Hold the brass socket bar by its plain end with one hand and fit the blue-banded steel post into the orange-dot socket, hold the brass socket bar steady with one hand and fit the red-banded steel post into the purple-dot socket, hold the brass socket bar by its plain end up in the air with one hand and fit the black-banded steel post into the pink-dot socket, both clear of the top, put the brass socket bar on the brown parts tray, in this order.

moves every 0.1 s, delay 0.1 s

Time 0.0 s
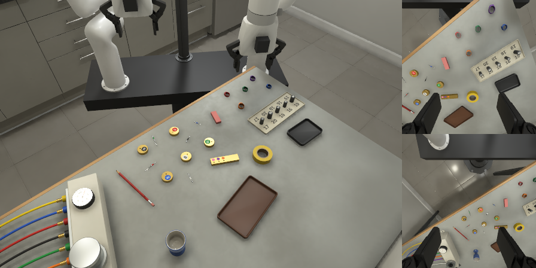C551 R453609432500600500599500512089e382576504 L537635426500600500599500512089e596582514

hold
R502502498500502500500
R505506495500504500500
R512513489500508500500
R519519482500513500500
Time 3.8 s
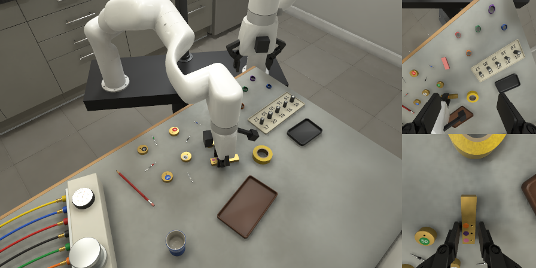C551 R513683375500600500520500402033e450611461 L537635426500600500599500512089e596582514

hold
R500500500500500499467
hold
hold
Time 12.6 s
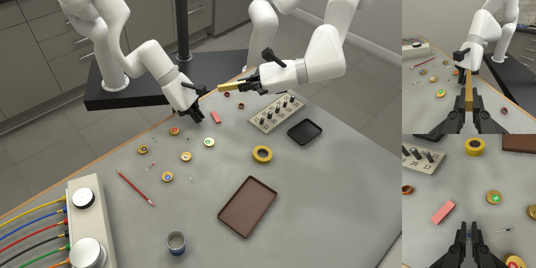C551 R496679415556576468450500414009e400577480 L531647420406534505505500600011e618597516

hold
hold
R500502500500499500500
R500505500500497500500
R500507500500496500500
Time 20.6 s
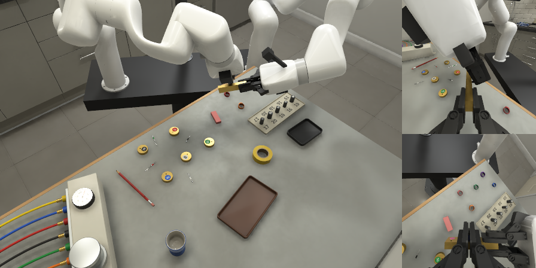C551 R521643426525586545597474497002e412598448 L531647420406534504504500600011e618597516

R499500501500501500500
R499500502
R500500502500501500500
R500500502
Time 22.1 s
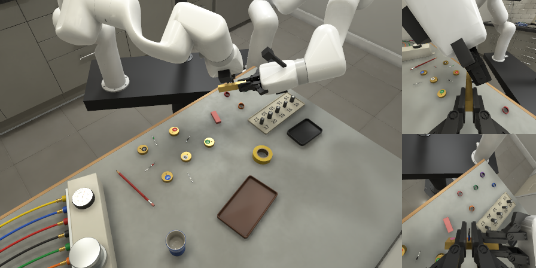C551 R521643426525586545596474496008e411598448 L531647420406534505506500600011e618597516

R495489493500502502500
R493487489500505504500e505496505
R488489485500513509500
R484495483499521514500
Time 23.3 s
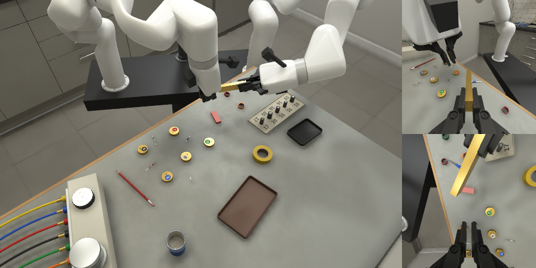C551 R500647407505598517541514410008e410591455 L531647420406534505506500600011e618597516

R476514479488544513500e495494507
R476514479486544511500e494495506
R477513479485544509500e496494508
R476514480484544508500e496495506
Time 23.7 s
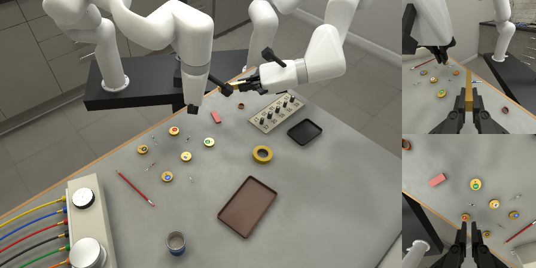C551 R491652399493600501480500402008e407589458 L531647420406534505506500600011e618597516

R475513479483545506500e495495506
R476514480482544504500e495496504
R476513479480543502500e496496505
R476513480478543501500e496497504
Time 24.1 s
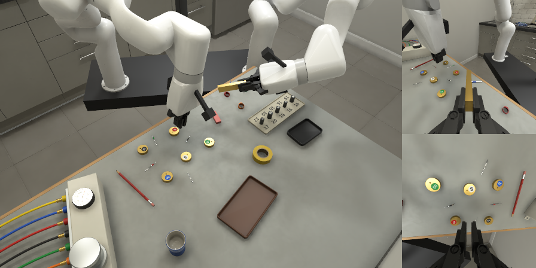C551 R481658390481597486429477434008e406587460 L531647420406534505506500600011e618597516

R476514480477543499500e495499501
R476514479476541497500e497499502
R476513479475541495500e496500500
R477513480474540494500e498500500
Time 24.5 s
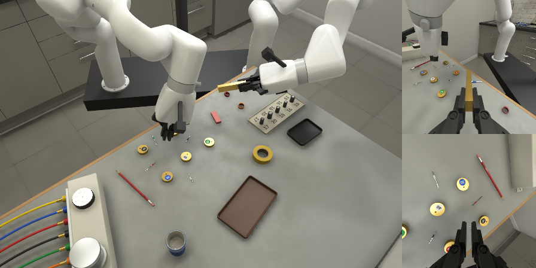C551 R471663382470591470406467494008e404587460 L531647420406534505506500600011e618597516

R477513480473538492500e496502497
R478514481473535491500e497502497
R481515484476529491500e497503495
R485517487481523493500e497506491
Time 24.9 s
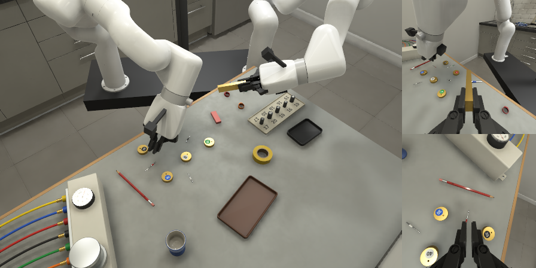C551 R462668374460581457415485550008e403587459 L531647420406534505506500600011e618597516

R490519492487514495500e497508489
R494519495493508497500e499507491
R499517499497503499500
R501513500
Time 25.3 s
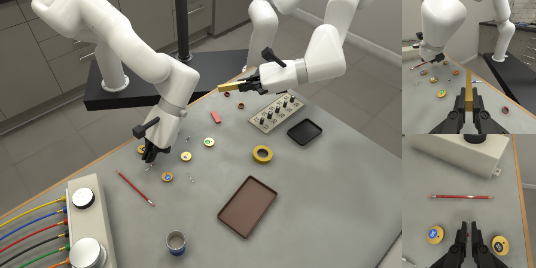C551 R458676371457577452425499567008e402590456 L531647420406534505506500600011e618597516

R500509500
R499505500
hold
hold
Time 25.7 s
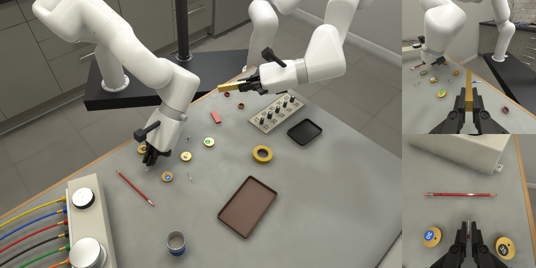C551 R458679371456576452426499567008e402591454 L531647420406534505506500600011e618597516

hold
R501502500
R501504500
R501507501500500499500
R500508501
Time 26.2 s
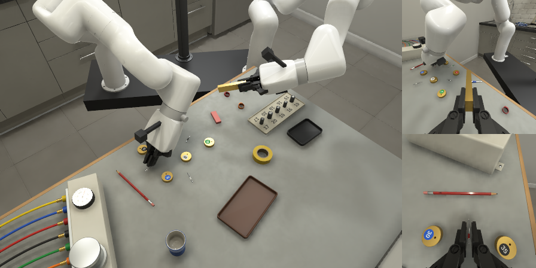C551 R459680371457576452425500567008e403591454 L531647420406534505506500600011e618597516

R500508501
R500507500
hold
R500503500e498504496
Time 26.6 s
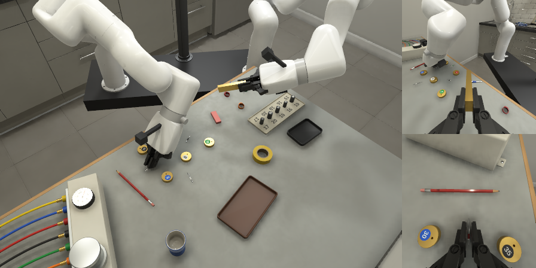C551 R459682371457576452425500567008e402592453 L531647420406534505506500600011e618597516

hold
hold
hold
R500503500501500500495
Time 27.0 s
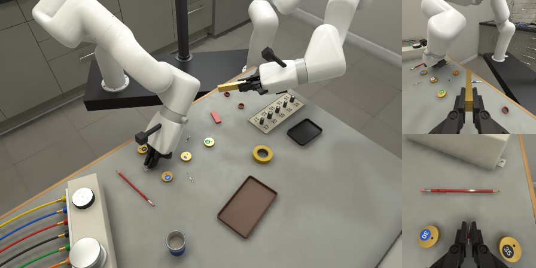C551 R459682371457576452426500567008e402593452 L531647420406534505506500600011e618597516

hold
R500503500500500500495
hold
hold
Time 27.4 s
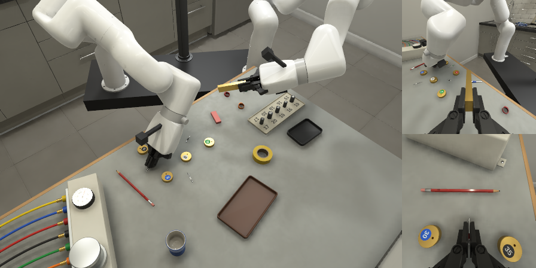C551 R459683371457576452426500567003e402593452 L531647420406534505506500600011e618597516

hold
R498504499509500493500
R497505498516500486500
R495505497519500483500
R496505497517500485500 L500500500
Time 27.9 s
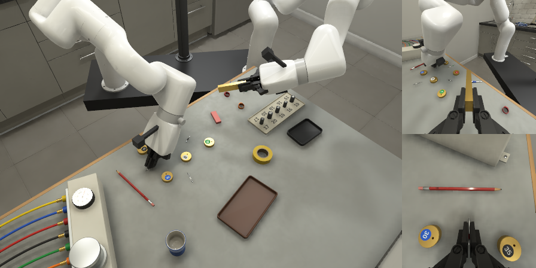C551 R459683371464584460425500567003e398594451 L531647420406534505505500600011e618597516

R497501498511500490500
R498496499505500496500
R501488501502497500500
R503480503503494501500
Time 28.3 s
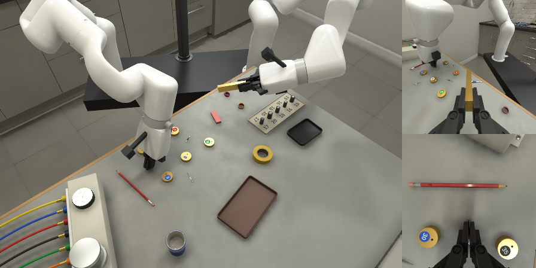C551 R458683370477594474425500566003e391596450 L531647420406534505506500600011e618597516

R505477509506486502500
R507478514510477502500
R510480519513467503500
R513483523515461503500
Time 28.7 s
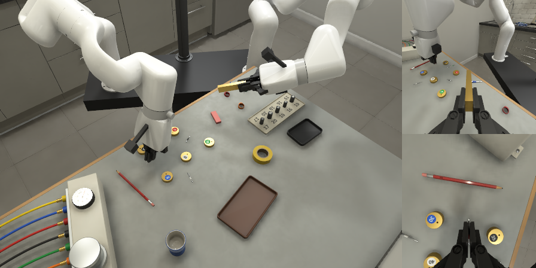C551 R459675373480595477414494551003e390594452 L531647420406534505506500600011e618597516

R515485526516456502500
R515485526516455501500
R515485526515454499500
R516486527514454498500
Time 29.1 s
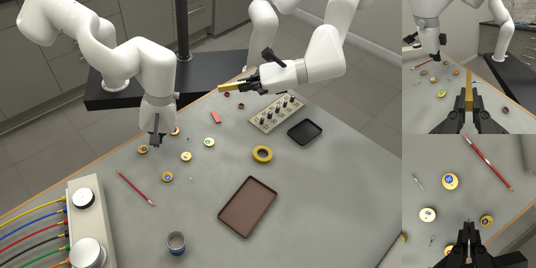C551 R465668383487598487401486493003e386595451 L531647420406534505506500600011e618597516

R518485526513454497500
R520485526512454496500
R523485526511453494500e500516486
R523486526509454493500e501518485
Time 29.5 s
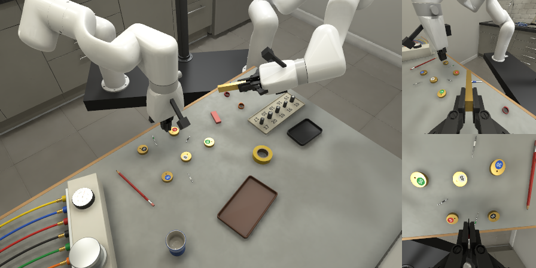C551 R472662393496600500425496434003e383600448 L531647420406534505506500600011e618597516

R524485525509454491500
R525485527508454490500
R525485525507455489500
R525486526506455488500
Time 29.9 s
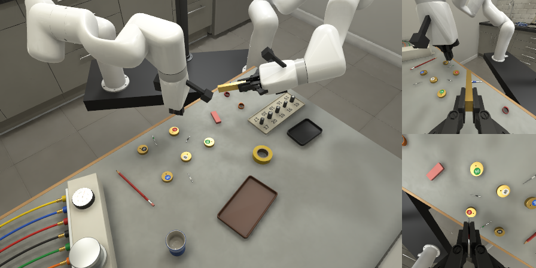C551 R482656404504599511481512403003e384606442 L531647420406534505506500600011e618597516

R528485525505454485500e512520485
R529485526504455484500e515521485
R531485525502456483500e519520487
R533484526501456482500
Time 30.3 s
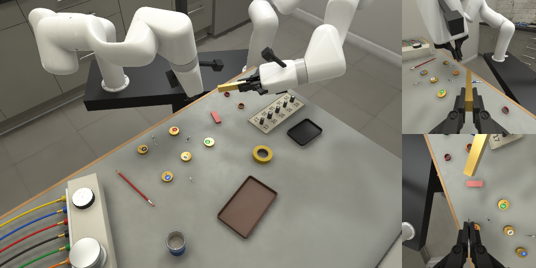C551 R494649415513596525551515415003e391615436 L531647420406534505506500600011e618597516

R534485526501456481500
R533486525501458480500
R532487523500460479500
R529490520499464480500
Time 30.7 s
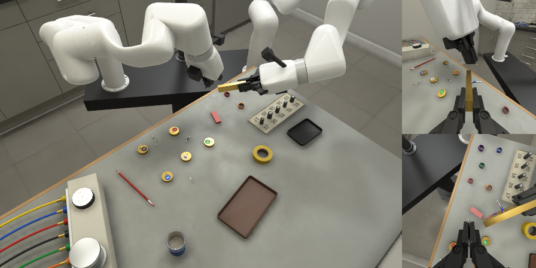C551 R506644424519592534589499454003e398620433 L531647420406534505506500600011e618597516

R524497514498473484500e517516495
R518503508499482488500
R511508501500490493500
R505507498500496497500
